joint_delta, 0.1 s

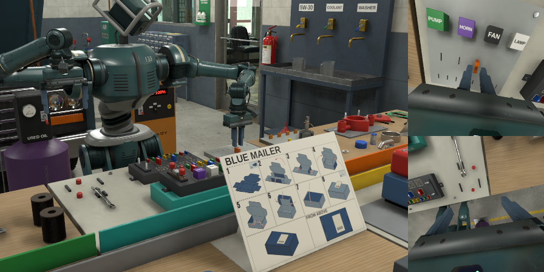R joints 109 77 -80 119 -71 113 -132, 336 -339 1125, 1 0 -100, -2 -100 0, 110. L joints 71 67 -79 115 80 -87 47, 400 296 909, 1 0 -100, -2 -100 0, 19. Torso joints 403. Base. Camera 1672 -718 1431, -79 53 -29, 56 83 0

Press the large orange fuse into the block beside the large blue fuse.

L494497497497494506500500 B500500500
